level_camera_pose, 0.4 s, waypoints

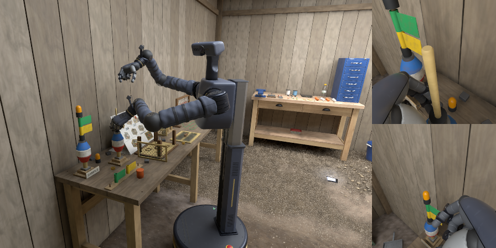R -341 133 1286, 4 76 -64, -100 0 -5, 33, tips 15 14 124, 15 79 125, 7 44 74, -10 40 66, -21 39 60. L -423 434 1309, -31 87 38, 77 0 63, 23, tips 15 -25 125, 24 -63 125, 6 -63 126, -10 -40 66, -21 -39 60. Base. Camera 1428, 1 29 96, 100 -2 0
R415533571504576436400500495033t500500500i500500500m500500500r500500500l500500500 L394608577469587538577500563023t500500500i500500500m500500500r500500500l500500500 B500500500

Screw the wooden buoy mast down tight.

R415533571503577436400500495033t499501500 L394609577489587549597499523004t504461484i497520492m499517491r500500495l501499496
